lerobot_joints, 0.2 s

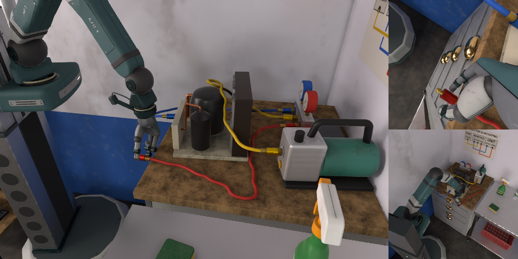R joints 29 38 108 30 -89, 450 -259 229, -26 -55 -80, 44 67 -60, 19, tips 15 23 124, 15 71 126, 6 43 74. Torso joints 680. Base. Camera 612 -918 735, 0 85 -53, 100 -1 -2
{"j1.pos": 29.5, "j2.pos": 38.1, "j3.pos": 108.0, "j4.pos": 30.2, "j5.pos": -89.1, "grip.pos": 20, "thumb_x.pos": 15.3, "thumb_y.pos": 22.7, "thumb_z.pos": 124.0, "index_x.pos": 15.4, "index_y.pos": 70.6, "index_z.pos": 125.5, "middle_x.pos": 6.4, "middle_y.pos": 43.1, "middle_z.pos": 74.0, "t1.pos": 680.0, "forward.pos": 0.0, "left.pos": 0.0, "turn_left.pos": 0.0}

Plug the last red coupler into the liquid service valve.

{"j1.pos": 29.5, "j2.pos": 38.0, "j3.pos": 108.0, "j4.pos": 30.1, "j5.pos": -89.0, "grip.pos": 5, "thumb_x.pos": 15.3, "thumb_y.pos": 31.5, "thumb_z.pos": 124.4, "index_x.pos": 15.4, "index_y.pos": 60.8, "index_z.pos": 125.5, "middle_x.pos": 6.4, "middle_y.pos": 43.2, "middle_z.pos": 73.6, "t1.pos": 680.0, "forward.pos": 0.3, "left.pos": 0.0, "turn_left.pos": 0.0}
